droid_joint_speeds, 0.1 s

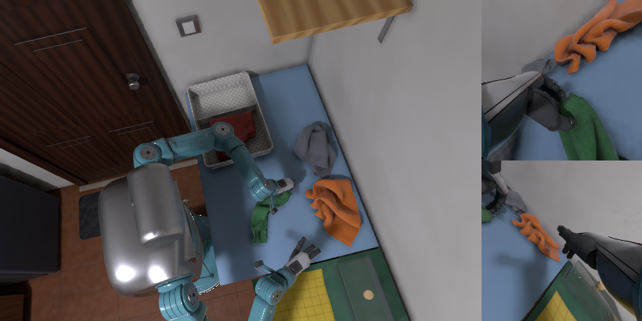R joints 31 59 -22 135 32 -62 40, 520 -242 903, 36 10 -93, 89 24 38, 0, tips 64 96 80, 23 81 105, 5 85 111. L joints 80 15 -81 97 32 -97 89, 557 35 818, 0 0 -100, -97 -24 0, 50, tips 15 -14 124, 21 -79 125, 4 -80 126. Torso joints 210. Base. Camera 358 -256 2044, 5 37 -93, 95 -32 -7

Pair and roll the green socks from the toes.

[0.00, 0.00, 0.00, 0.00, 0.00, 0.00, 0.00, 1.00, 0.000, 0.000, 0.000, 0.000, 0.000, 0.000, 0.000, 0.000, 0.000, -0.02, 0.00, -0.01, -0.02, -0.02, 0.03, 0.00, 0.47, 0.000, 0.000, 0.000, 0.000, 0.000, 0.000, 0.000, 0.000, 0.000, 0.000, 0.000, 0.000, 0.00]
